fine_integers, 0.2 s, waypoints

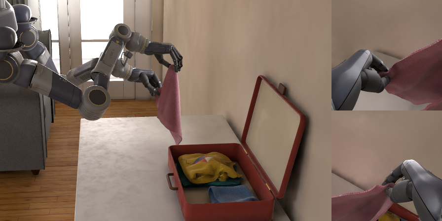R 650 13 326, 47 0 -88, 88 0 47, 0, tips 7 47 121, 18 56 125, 4 62 128, -12 53 122, -27 53 109. L 608 115 198, 54 -44 -72, -74 -66 -16, 0, tips 11 -46 121, 18 -56 125, 3 -58 126, -12 -50 121, -28 -52 109. Base. Camera 366 -1838 858, 13 93 -35, 99 -13 2
65035,1258,32558,19444,19467,4866,0,728,4749,12068,1795,5606,12527,396,6213,12760,-1248,5267,12241,-2735,5301,10943,60801,11531,19794,24852,-12039,10966,0,1149,-4620,12146,1791,-5568,12542,348,-5760,12578,-1213,-5023,12133,-2794,-5182,10918,0,0,0

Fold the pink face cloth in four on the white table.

64543,1394,32200,19265,19721,4859,0,1985,7394,10568,1985,3599,11613,486,4647,12035,-1220,5109,12173,-2728,5297,10943,60627,12589,20383,24710,-13477,10288,0,1928,-7381,10580,1988,-3561,11609,459,-4712,12101,-1213,-5015,12133,-2786,-5178,10918,-3,-6,2
